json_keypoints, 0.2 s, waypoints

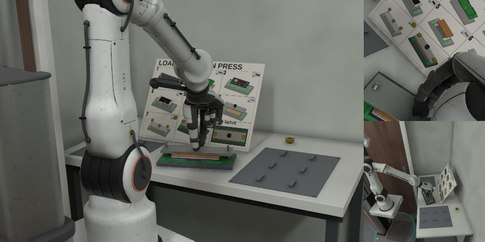R 520 189 65, 1 2 -100, 87 49 1, 20, tips 22 44 176, 34 86 178, 9 85 178, -14 61 79, -31 60 72. Base. Camera -497 -710 519, 70 66 -27, 68 -73 -3
{"arm": {"points": [519.1, 187.3, 185.2, 502.4, 179.2, 65.0, 537.2, 198.9, 65.5], "thumb": [21.5, 44.2, 176.4], "index": [33.7, 85.6, 178.1], "middle": [9.2, 85.4, 177.6], "ring": [-14.1, 60.6, 79.2], "little": [-31.2, 59.7, 72.4]}, "base": [0.0, 0.0, 0.000]}

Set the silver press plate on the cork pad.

{"arm": {"points": [520.0, 189.2, 184.3, 499.9, 178.1, 64.4, 539.3, 200.4, 64.3], "thumb": [21.4, 41.3, 176.0], "index": [34.2, 88.6, 177.6], "middle": [9.7, 87.8, 178.1], "ring": [-14.7, 60.4, 79.1], "little": [-30.2, 58.7, 73.2]}, "base": [0.1, -0.3, 0.000]}
